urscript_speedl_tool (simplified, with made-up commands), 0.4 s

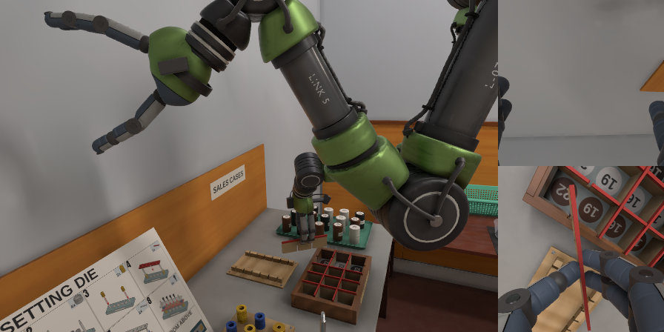R 139 491 890, 4 100 -8, 19 -9 -98, 0, tips 0 -7 145, 12 7 147, -12 8 146. L -199 4 408, -99 13 -3, 13 99 0, 126, tips 0 75 145, 12 -74 147, -12 -74 147. Base. Camera 604, -2 28 96, 100 6 0

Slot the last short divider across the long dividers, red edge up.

right: speedl(in_tool([0.157, 0.039, 0.014, -0.05, -0.07, 1.03]), a=5)
right: rq_move(255)
right: set_thumb([0.000, 0.000, 0.000])
right: set_index([0.000, 0.000, 0.000])
right: set_middle([0.000, 0.000, 0.000])
left: speedl(in_tool([0.000, 0.000, 0.000, 0.00, 0.00, 0.00]), a=5)
left: rq_move(0)
left: set_thumb([0.000, 0.000, 0.000])
left: set_index([0.000, 0.000, 0.000])
left: set_middle([0.000, 0.000, 0.000])
set_base([0.000, 0.000, 0.000])
